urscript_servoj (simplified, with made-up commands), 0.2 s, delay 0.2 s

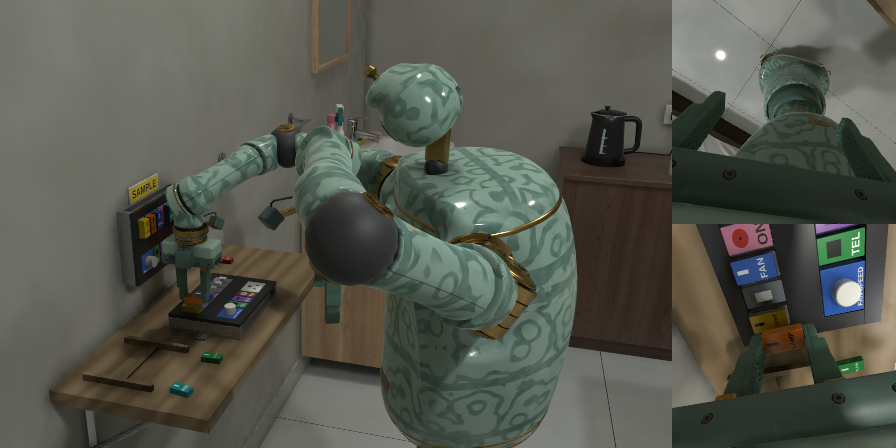R joints 109 53 -108 103 122 -94 10, 496 -282 930, 0 0 -100, -92 39 0, 37. L joints 134 38 -87 136 -87 106 -115, 278 122 1112, 0 0 -100, 0 -100 0, 110. Torso joints 287. Base. Camera 409 1041 1567, -14 -93 -35, -99 15 2
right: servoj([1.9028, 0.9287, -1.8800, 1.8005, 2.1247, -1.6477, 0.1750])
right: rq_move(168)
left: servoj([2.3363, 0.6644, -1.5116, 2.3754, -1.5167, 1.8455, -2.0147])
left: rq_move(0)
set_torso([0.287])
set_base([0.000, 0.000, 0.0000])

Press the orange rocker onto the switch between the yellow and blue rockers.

right: servoj([1.8791, 1.0146, -1.8770, 1.7869, 2.1012, -1.6522, 0.0956])
right: rq_move(196)
left: servoj([2.3369, 0.6634, -1.5120, 2.3752, -1.5168, 1.8462, -2.0145])
set_base([0.000, 0.000, -0.0001])
